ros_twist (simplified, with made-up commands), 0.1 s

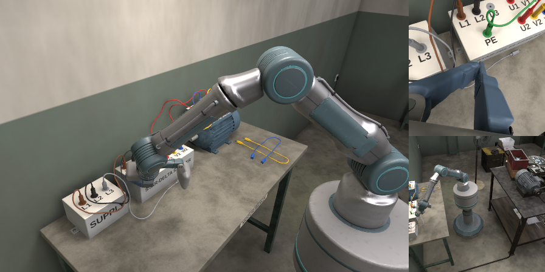R 489 507 114, 54 -14 -83, -35 -93 -8, 0. Base. Camera -196 765 731, 70 -50 -52, -56 -83 4

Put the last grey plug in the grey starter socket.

twist: {linear: {x: 0.002, y: 0.000, z: -0.161}, angular: {x: -0.21, y: 0.03, z: 0.33}}
gripper: {position: 0.000}
cmd_vel: {linear: {x: 0.000, y: 0.000}, angular: {z: 0.00}}
